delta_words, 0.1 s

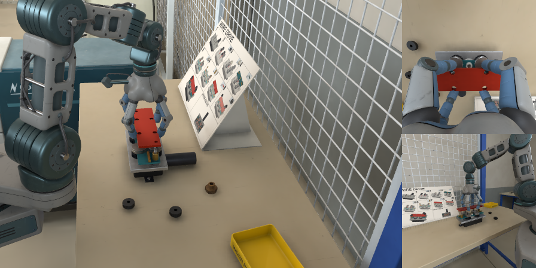R -116 650 1033, 0 100 0, 54 0 84, 80, tips 0 -49 157, 49 0 157, 0 50 157, -50 0 157. Base. Camera 773, 3 54 84, 100 -6 0

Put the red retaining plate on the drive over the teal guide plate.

R left 1 down 4 near 1 tipaway 0 close 15t500523494i464500487m500464488r537500487 B500500500
